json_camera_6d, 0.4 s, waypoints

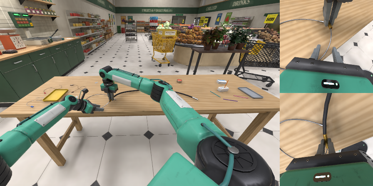R -213 42 814, 0 84 55, 96 15 -24, 11. L -278 105 763, 53 23 81, 72 38 -58, 42. Camera 525, 0 -84 -54
{"right": {"position": [-0.213, 0.042, 0.814], "rotation": [0.282, -0.527, 0.801, 0.959, 0.153, -0.238], "gripper": 0.011}, "left": {"position": [-0.278, 0.105, 0.763], "rotation": [0.439, -0.898, -0.033, 0.724, 0.375, -0.579], "gripper": 0.042}}

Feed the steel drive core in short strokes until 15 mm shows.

{"right": {"position": [-0.213, 0.042, 0.814], "rotation": [0.280, -0.528, 0.801, 0.960, 0.151, -0.236], "gripper": 0.000}, "left": {"position": [-0.275, 0.108, 0.759], "rotation": [0.439, -0.898, -0.032, 0.724, 0.375, -0.578], "gripper": 0.006}}
